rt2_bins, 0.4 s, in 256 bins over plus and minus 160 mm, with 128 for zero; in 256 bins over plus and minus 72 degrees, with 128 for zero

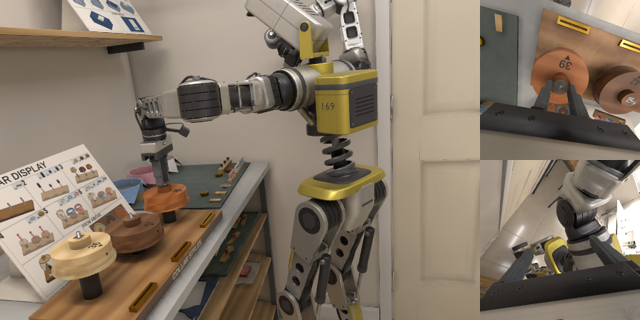R 176 -161 393, -72 -24 -64, -69 19 70, 110. L 230 476 158, 0 0 -100, -62 79 0, 31. Base. Camera -732 933 467, 76 -59 -26, -63 -77 -11

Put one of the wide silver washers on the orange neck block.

0 128 128 128 128 128 128 0 128 128 126 128 128 128 158 128 128 128
